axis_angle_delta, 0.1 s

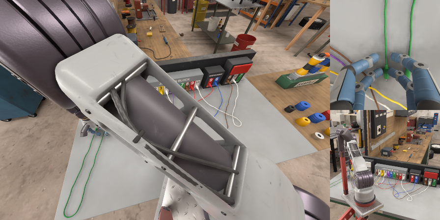R 393 613 22, -4 -2 -100, -26 96 -1, 23, tips 18 -20 147, 18 20 147, -18 13 146, -18 -13 147. Base. Head 16 55. Camera 242 210 594, 55 16 -82, 28 -96 0

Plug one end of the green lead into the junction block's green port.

position: 0.0 0.0 -0.8; rotation: 0.86 0.05 0.51 0.1; gripper: 2.3; thumb: 0.0 0.0 -0.1; index: 0.0 0.0 0.0; middle: 0.0 0.0 0.0; ring: 0.0 0.1 0.0
base: 0.0 0.0 0.0
